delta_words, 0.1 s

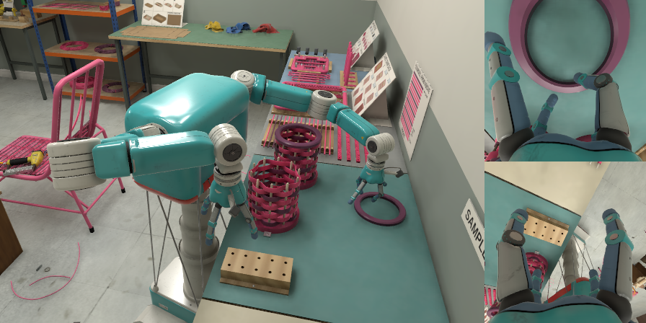R -23 599 659, 1 100 0, -83 1 56, 126, tips 0 -73 123, 73 0 123, 0 73 123, -73 0 123. L 468 827 1063, 0 100 0, 57 0 -82, 39, tips 0 26 123, 95 0 110, 0 -26 123, -95 0 109. Base. Camera 880, 1 54 84, 100 -2 0

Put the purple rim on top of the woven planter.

R right 0i500500500m500500500r500500500 L right 4 up 1 away 41 tipaway 0 open 1t500501500i502500498m500500500r498500498 B500500500
